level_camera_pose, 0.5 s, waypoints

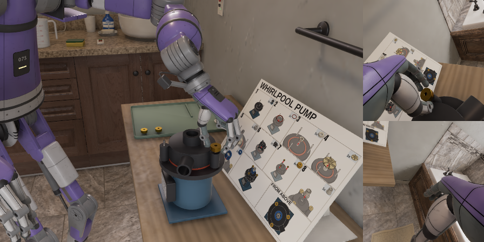R -286 374 401, 0 100 0, 89 0 -45, 96, tips 15 -12 123, 21 106 124, 4 106 125, -13 107 122. L 85 390 648, -1 100 -1, -90 0 44, 29, tips 15 -25 124, 24 -69 125, 7 -68 125, -10 -41 62. Base. Camera 596, 0 45 89, 100 -1 0
R428593350500600500589500455096t500500500i500500500m500500500r500500500 L521598412499600499410500544029t500500500i500500500m500500500r500500500 B500500500

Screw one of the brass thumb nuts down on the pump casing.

L521598412500600500414500448028i500501500m500499500r500500504
